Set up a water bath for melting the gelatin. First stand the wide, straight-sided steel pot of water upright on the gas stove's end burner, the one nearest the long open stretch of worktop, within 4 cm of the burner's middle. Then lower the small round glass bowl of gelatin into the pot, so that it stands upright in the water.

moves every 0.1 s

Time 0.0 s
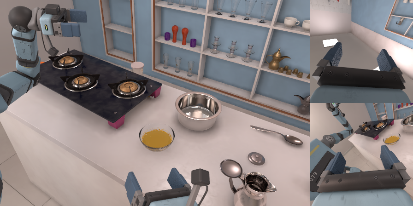C537 R500612334459507591587534536094e474684242 L446568443600507503498494600094e360644489

hold
L503504501501501501500
L508509503503502503496
L516517505506504505500
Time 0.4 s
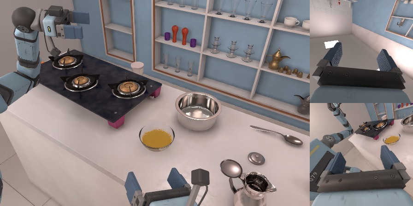C537 R500612334459507591587534536094e474684242 L448571444599510501500491600093e360645488

L522526507509506508494
L527531509510507510500
L529534510511507511497
L529535510512508511500
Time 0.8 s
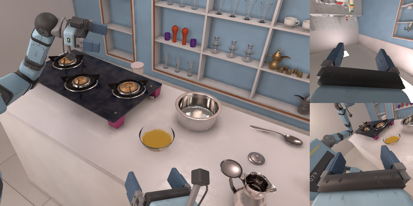C537 R500612334459507591587534536094e474683242 L461585448596526493513476596085e359647488

L529535510512508511497
L530534511511508510500
L530534511511508511497
L525530509510506510500e491465508
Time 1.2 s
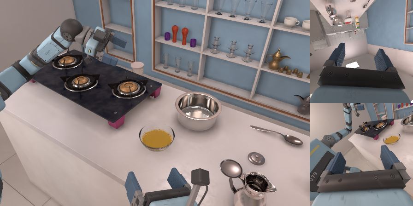C537 R500613334459507591587534536094e474684242 L474600453589543487530464588079e356639490

L519522507508505507500
L515518505506504506500
L514517507506504505497e507488502
L518522508508505507500e528522499
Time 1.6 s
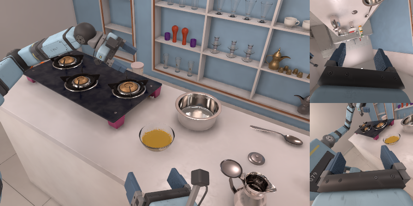C537 R500612334459507591587534536094e474683242 L481609456584552486539458582076e355627492

L525529510509506509497e540532497
L529533510511507510500
L529534510512508511497
L528534510512508511500
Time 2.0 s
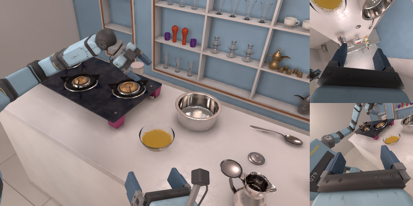C537 R500612334459507591587534536094e474684242 L493623461573567487555453569070e373639490

L529534511511508511497
L529535512511508511500
L528535511512507510500
L527534511512507510500
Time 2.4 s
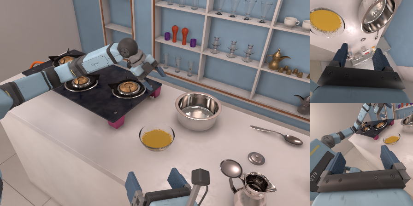C537 R500613334459507591587534536094e474684242 L506639466559580492571452552067e388645486

L527534511512508511495
L527535512512508511500
L526536512512507510497
L524535511511507510500
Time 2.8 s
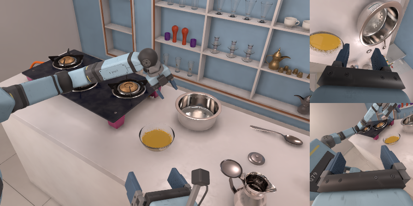C537 R500613334459507591587534536094e474684242 L518655471545589501584458535059e402647481

L522533509511507509500
L517527507509505507500
L510520505506503505500
L504511503503502503500
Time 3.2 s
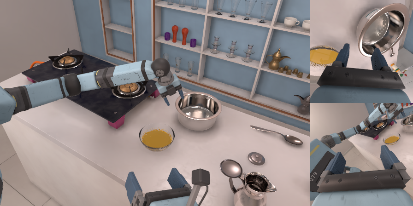C537 R500613334459507591587534536094e474684242 L524666473535593509590464524059e411648477

L501504501
hold
hold
L502507501
L505515502500500500491
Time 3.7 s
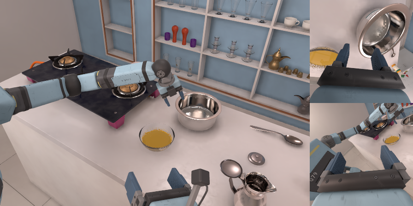C537 R500612334459507591587534536094e474684242 L525667474535593509590464523059e412648476

L509525502
L512533503500500500483
L512534503
L511529503500500500497e507512490
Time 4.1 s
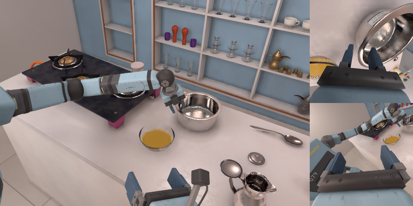C537 R500613334459507591587534536094e474684242 L529680475535593509590464523041e414652473

L508521501
L505513501
L502506501
hold
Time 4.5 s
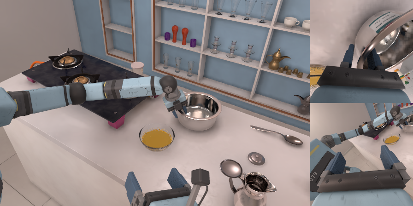C537 R500613334459507591587534536094e474683242 L532686476535593509590464523038e416655471

L500500500
L500499500500500499462
hold
hold
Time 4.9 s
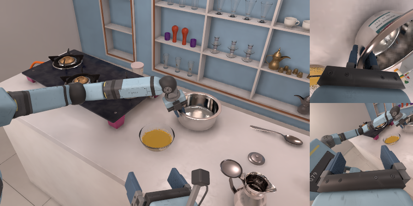C537 R500613334459507591587534536094e474684242 L532686476536593509590463523017e416655471

hold
L500501500501500501500
hold
hold
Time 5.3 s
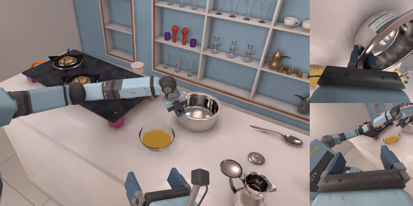C537 R500612334459507591587534536094e474683242 L532686476536593510590463524017e416655471

L500498499
L500495499
L500489500
L500483500
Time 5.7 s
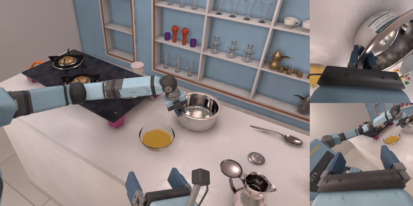C537 R500613334459507591587534536094e474684242 L532685476534594509591465523017e417654471

L501478500500500498500
L500476500
L499481500501500496500
L500488499
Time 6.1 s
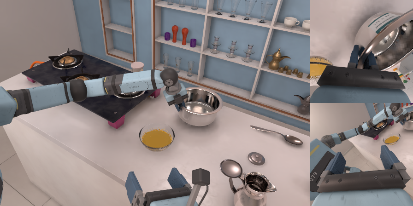C537 R500613334459507591587534536094e474683242 L531677476534594509591465523017e417651472

hold
hold
hold
L500496500501500497500
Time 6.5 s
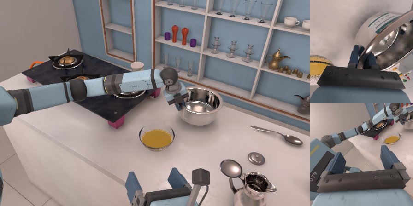C537 R500613334459507591587534536094e474683242 L532677476534594509591465523017e418651472

L500495500
L499489500
L498481500500500497500
L494470501
